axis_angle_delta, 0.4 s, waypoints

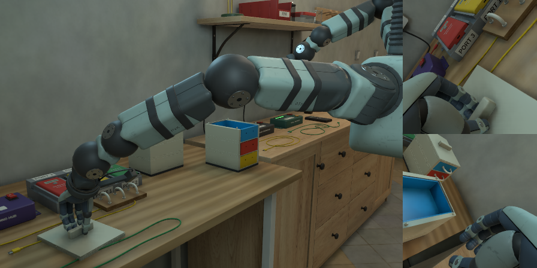R 509 -147 228, 15 5 -99, 91 39 15, 19, tips 13 23 104, 18 55 105, 3 55 105, -10 55 102. L 507 603 23, 0 -1 -100, -100 6 0, 8, tips 13 -26 105, 18 -47 106, 3 -46 105, -10 -43 103. Base. Camera -169 980 399, 64 -73 -23, -75 -66 0

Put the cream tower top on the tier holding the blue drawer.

right position: 0.0 0.0 0.0; rotation: 0.99 0.12 0.06 0.1; gripper: 2.0; thumb: 0.0 -0.1 0.0; index: 0.0 0.0 0.0; middle: 0.0 0.0 -0.1; ring: 0.0 0.0 0.0
left position: 0.1 -0.1 2.7; rotation: 0.75 0.14 0.64 0.7; gripper: 0.0; thumb: 0.1 -1.4 -0.4; index: -0.1 0.8 -0.3; middle: 0.0 0.2 -0.1; ring: 0.1 0.3 -0.2
base: 0.0 0.0 0.0
